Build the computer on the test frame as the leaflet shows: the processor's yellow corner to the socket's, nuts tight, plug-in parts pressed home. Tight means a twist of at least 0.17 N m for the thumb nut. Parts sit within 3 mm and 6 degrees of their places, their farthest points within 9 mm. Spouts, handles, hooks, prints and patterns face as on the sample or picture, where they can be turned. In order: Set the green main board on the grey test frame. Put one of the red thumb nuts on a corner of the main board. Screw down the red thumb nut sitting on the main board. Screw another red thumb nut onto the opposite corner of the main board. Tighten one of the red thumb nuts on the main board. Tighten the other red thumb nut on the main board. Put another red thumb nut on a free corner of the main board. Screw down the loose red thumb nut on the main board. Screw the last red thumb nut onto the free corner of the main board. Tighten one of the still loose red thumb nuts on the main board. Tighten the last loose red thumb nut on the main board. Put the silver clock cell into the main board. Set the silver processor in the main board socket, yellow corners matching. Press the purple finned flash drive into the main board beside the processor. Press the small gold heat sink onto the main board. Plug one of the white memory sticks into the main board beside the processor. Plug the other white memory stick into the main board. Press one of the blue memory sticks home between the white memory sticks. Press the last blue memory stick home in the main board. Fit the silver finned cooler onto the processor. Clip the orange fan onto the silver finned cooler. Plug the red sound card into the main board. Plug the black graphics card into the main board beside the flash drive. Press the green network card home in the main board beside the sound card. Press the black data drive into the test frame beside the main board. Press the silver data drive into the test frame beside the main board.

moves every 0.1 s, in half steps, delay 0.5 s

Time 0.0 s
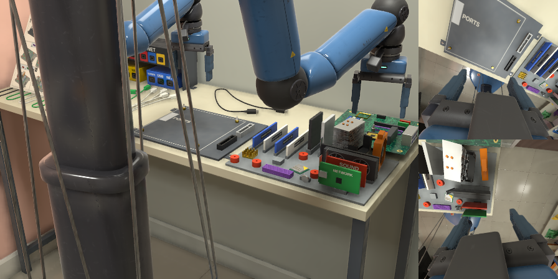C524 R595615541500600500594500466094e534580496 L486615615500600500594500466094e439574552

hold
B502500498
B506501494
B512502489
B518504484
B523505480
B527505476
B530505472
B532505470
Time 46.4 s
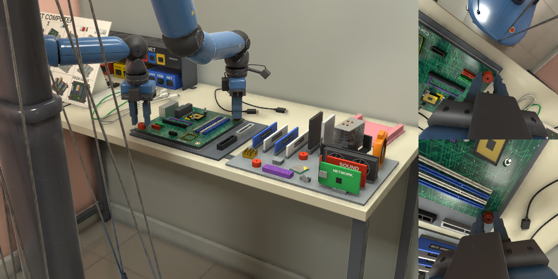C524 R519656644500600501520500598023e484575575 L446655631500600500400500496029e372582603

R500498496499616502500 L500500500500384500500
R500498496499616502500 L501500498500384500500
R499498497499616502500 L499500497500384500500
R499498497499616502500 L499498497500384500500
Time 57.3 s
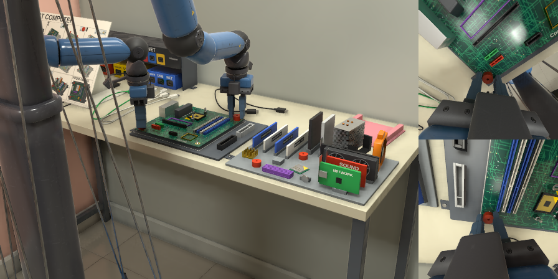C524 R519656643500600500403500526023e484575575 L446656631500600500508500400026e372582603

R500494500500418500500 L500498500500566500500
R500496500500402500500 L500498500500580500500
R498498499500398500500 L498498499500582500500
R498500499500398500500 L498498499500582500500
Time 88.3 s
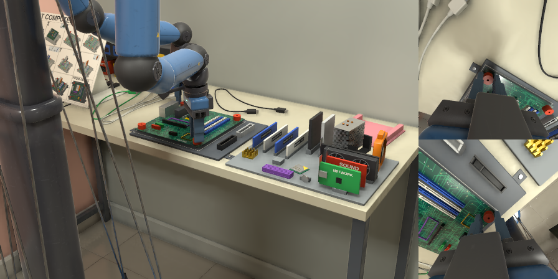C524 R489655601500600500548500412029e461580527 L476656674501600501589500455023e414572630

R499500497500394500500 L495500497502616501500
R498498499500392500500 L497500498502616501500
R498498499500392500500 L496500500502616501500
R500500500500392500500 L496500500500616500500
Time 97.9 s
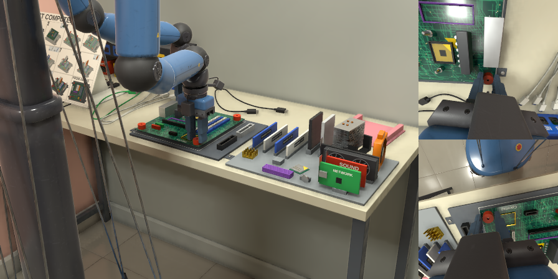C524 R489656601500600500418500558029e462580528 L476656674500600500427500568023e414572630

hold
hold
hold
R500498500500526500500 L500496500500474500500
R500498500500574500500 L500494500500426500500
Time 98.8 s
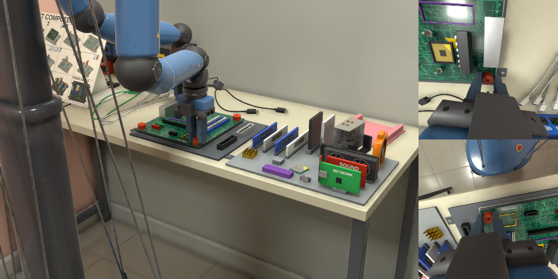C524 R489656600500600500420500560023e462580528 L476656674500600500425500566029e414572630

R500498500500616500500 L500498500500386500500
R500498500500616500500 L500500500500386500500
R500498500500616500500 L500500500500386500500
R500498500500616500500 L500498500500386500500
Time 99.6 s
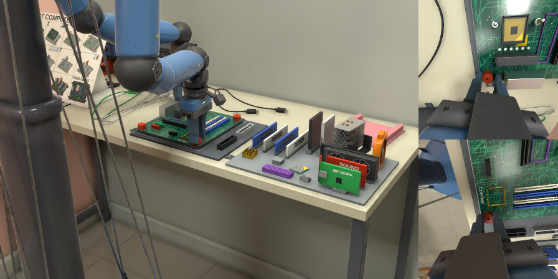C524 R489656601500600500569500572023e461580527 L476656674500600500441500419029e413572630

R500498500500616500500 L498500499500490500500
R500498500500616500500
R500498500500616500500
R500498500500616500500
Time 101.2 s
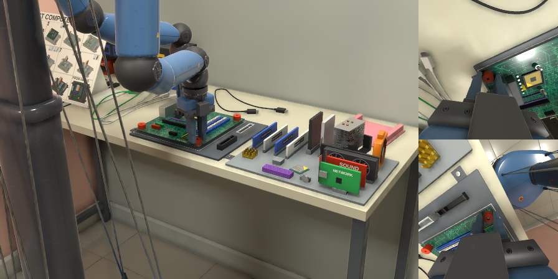C524 R489656600500600500407500463023e462580528 L476656674500600500532500405029e413572630

hold
hold
hold
hold
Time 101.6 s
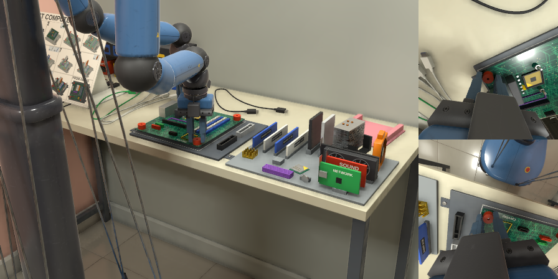C524 R489656600500600500401500514023e462580528 L476656674500600500532500405029e413572630

R500496500
hold
hold
R500496500500500500510 L500498500500500500487
R500496500500500500506
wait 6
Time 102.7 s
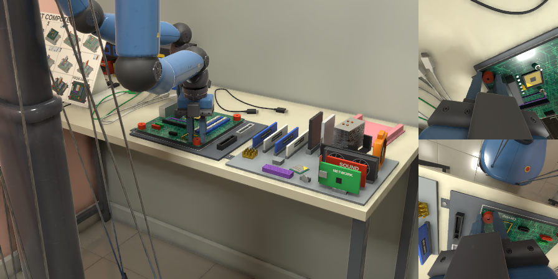C524 R489656601500600500401500514027e462580528 L476656674500600500532500405025e414572630

R498498499500474500500 L501500498500524500500
R498496499500428500500 L501500498500564500500
R500494500500398500500 L501500498500590500500
R500496500500388500500 L501500498500598500500
R501500498502388501500 L501500498500598500500
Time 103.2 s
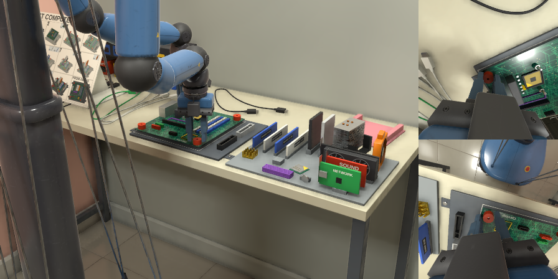C524 R489656601500600500401500514029e462580528 L476656674500600500532500405023e414572630

R501500498502388501500 L499500497500600500500
R500498500500386500500 L499500497500600500500
R500498500500386500500 L499500497500600500500
R500500500500388500500 L500500496500592500500
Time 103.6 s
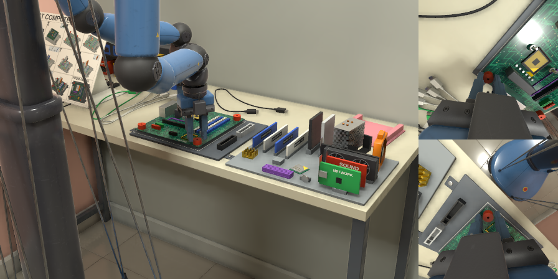C524 R488655601500600500415500448029e461580527 L476656674500600500472500404023e414572630

R498500499500386500500 L500500496500578500500
R498502499500386500500 L500500496500560500500
R501504498500388500500 L498500496500544500500
R501504498501414498500 L498500496500530500500
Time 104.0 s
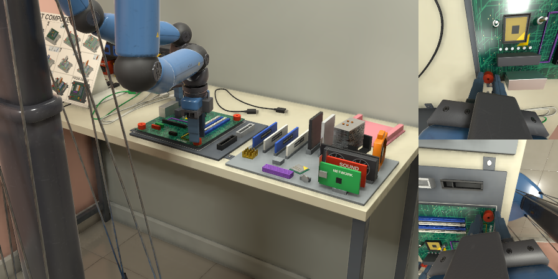C524 R489655601500600500485500401029e461580527 L476656674500600500414500450023e414572630

R500502500500458500500
R498500499500490500500
hold
hold
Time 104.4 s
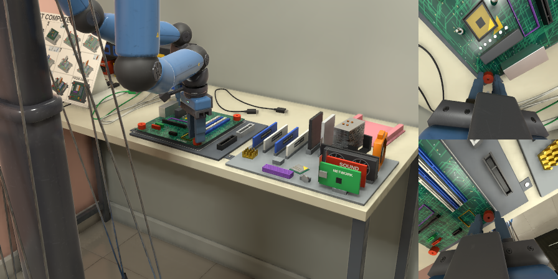C524 R489656601500600500566500425029e461580527 L476656674501600501400501493023e414572630

hold
R500498500500500500487 L499500497499504502510
L499500497499504502506
R500500500
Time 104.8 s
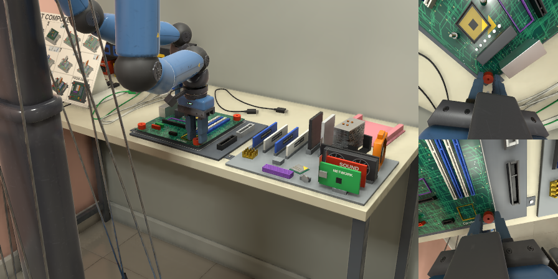C524 R489656601500600500579500438029e461580527 L476656674501600501400501498023e413572630

hold
L498500499
hold
R498500499500506500500 L500498500
R498500499500534500500 L500484500
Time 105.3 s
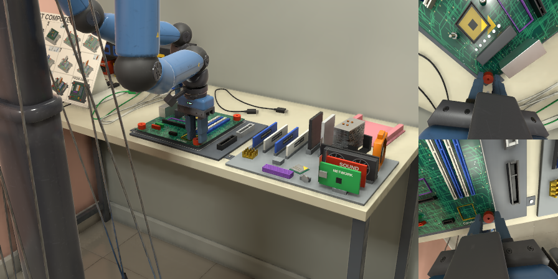C524 R489656601500600500579500438024e461580527 L476656674500600500400500499024e414572630

R498500499500566500500 L497470501500496500500
R498500499500580500500 L483460506500482500500
R500500500500582500500 L465456512500466500500
R500500500500580500500 L442466520500446500500
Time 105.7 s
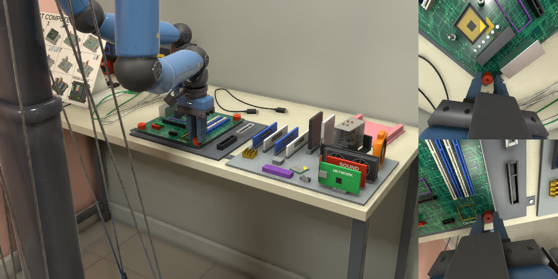C524 R489656601500600500578500438023e461580527 L476656674500600500400500500029e414572630

R500500500502580501500 L425478526500430500500
R500500500502582501500 L418486527498422499500
R500500500500582500500 L417486528500420500500
R500500500500580500500 L424486528499424502500
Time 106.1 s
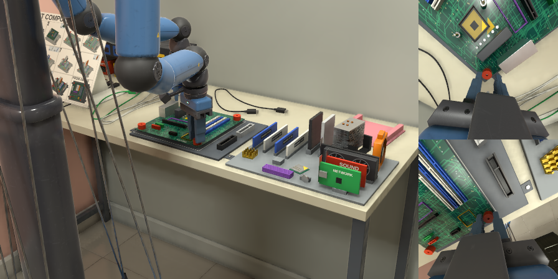C524 R489656601500600500539500408023e462580527 L473649675500600500400500490029e409574628

R500500500502578501500 L433488524499432502500
R500500500502570501500 L445490519499444502500
R500500500500558500500 L457496515500458500500
R500500500500542500500 L476506509502476501500
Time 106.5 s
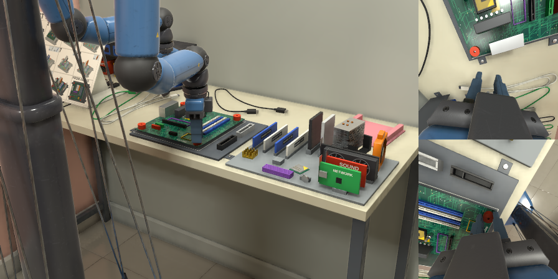C524 R489656601500600500478500403023e461580527 L457644680501600500420501440029e398578624

R500500500500530500500 L490514501
R500500500500518500500 L497510501500498500500
hold
hold
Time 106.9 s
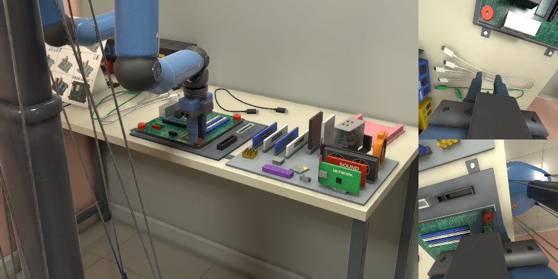C524 R489656601500600500430500429023e461580527 L443642685501600500457500410029e392580623

hold
R500500500500502500504
hold
R500502500
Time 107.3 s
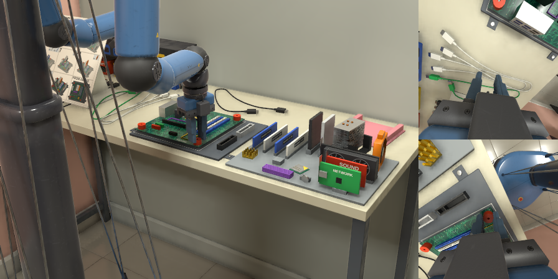C524 R489656601500600500418500442023e461580527 L440644686500600500464500407029e392580622

hold
hold
hold
hold
R500502500500502500510
R500502500500502500506
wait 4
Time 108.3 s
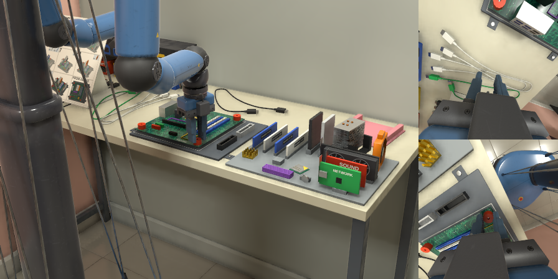C524 R489656601500600500418500443030e461580527 L440644686500600500464500407029e392580622

hold
hold
R500490500
R501474498
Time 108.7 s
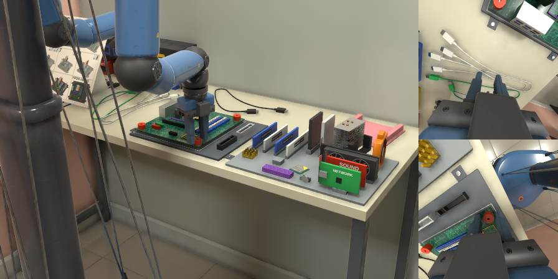C524 R489656601500600500418500443029e461580527 L440644686500600500464500407029e392580622

R514466487500498500500
R535464472500494500500
R558472451500492500500
R580488433500488500500
R591498426498486499500
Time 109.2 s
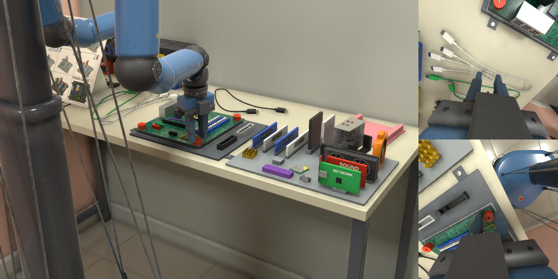C524 R489654601500600500418500443029e461580527 L440644686500600500464500407029e392580622

R595500423498486499500
R598500422498486499500
R598500422498486499500
R598498422499486497500
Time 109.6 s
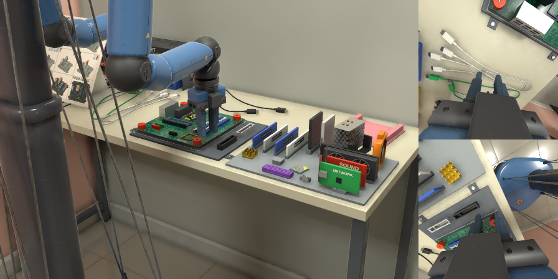C524 R501648590499600501422500438029e454579526 L440644686500600500464500407029e392580622

R597498420499486497500
R597500420497486498500
R598500422497486498500
R593500427498486499500
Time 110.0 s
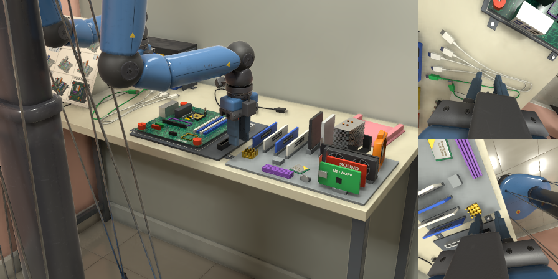C524 R522648573499600501429500430029e453580536 L440644686501600500464500407029e392580622

R582502434498488499500
R563512451498490499500
R539528469498494499500
R518532485
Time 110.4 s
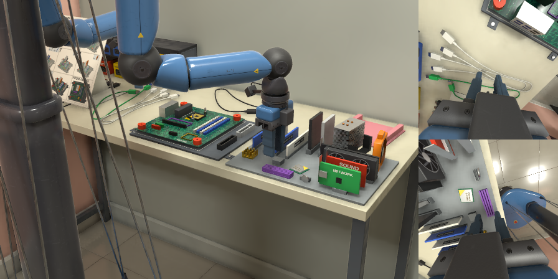C524 R544648556500600501437500423029e465582544 L440644686500600500464500407029e392580622

R506520497
R502506501
R499502502
hold
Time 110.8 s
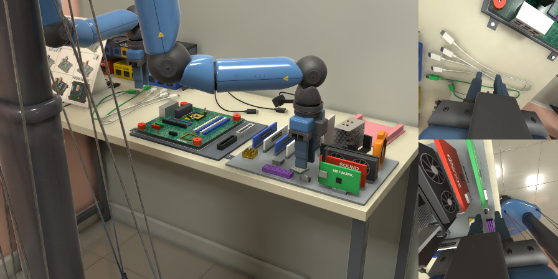C524 R557651545499600500442500418029e478581544 L441644686500600500464500407029e392580622

hold
hold
hold
R498502499500506500489
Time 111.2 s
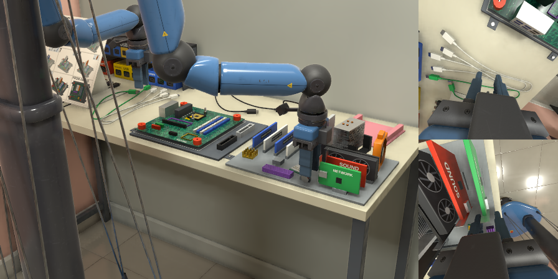C524 R558654545500600500442500418029e480581544 L440644686500600500464500407029e392580622

R498506499500514500500
R498512499500518500500
R498516499500518500500
R498518499500512500500
R498516499
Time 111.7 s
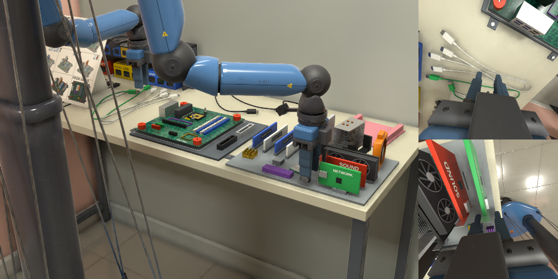C524 R558654544500600500441500419029e479581544 L440644686500600500464500407029e392580622

hold
hold
hold
R500500500500500500482
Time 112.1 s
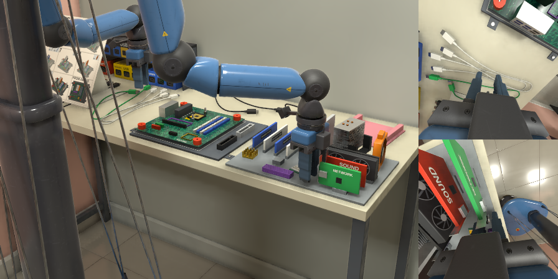C524 R558657544500600500432500427018e480581544 L440644686500600500464500407029e392580622

hold
hold
hold
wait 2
R500490500
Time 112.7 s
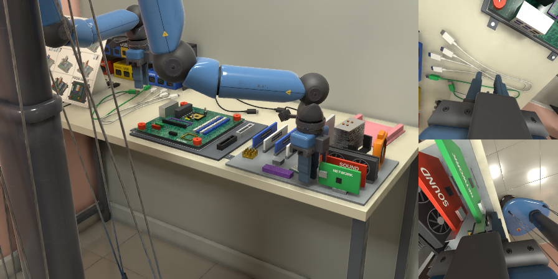C524 R558659544500600500431500427018e480581544 L440644686500600500464500407029e392580622

R500476500
R491462508
R474454522
R451462541500498500500
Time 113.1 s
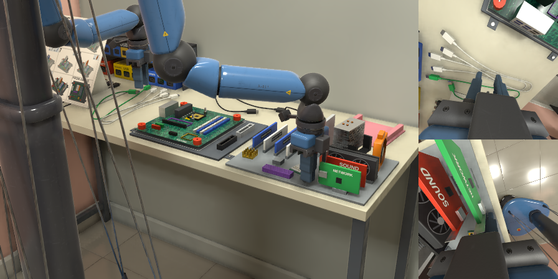C524 R558659544500600500431500427002e480581544 L440644686500600500464500407029e392580622

R427480559500496500500
R411492571502494501500
R406496575502494501500
R407498578502496501500
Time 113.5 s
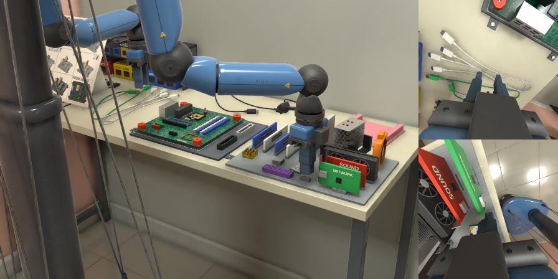C524 R555651547500600500431500427002e476582544 L441644686500600500464500407029e392580622

R407498578502496501500
R408498576502496501500
R408498576502496501500
R407498578502496501500
